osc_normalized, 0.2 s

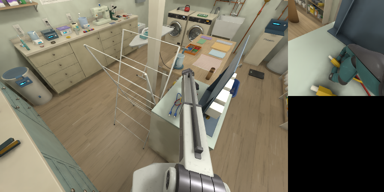R 811 -295 901, 27 0 -96, -46 -88 -13, 9, tips 17 28 104, 18 67 105, 7 36 86, -9 29 75, -19 32 69. Base. Head 0 49. Camera 31 171 1682, 66 0 -75, 0 -100 0

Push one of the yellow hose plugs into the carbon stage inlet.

[0.000, 0.007, -0.027, 0.000, 0.000, 0.000, 0.93, 0.003, 0.023, -0.006, 0.003, -0.026, -0.012, 0.000, 0.000, 0.000, 0.001, -0.008, -0.014, 0.000, -0.002, -0.006, 0.000, 0.000, 0.000, 0.000, 0.000]
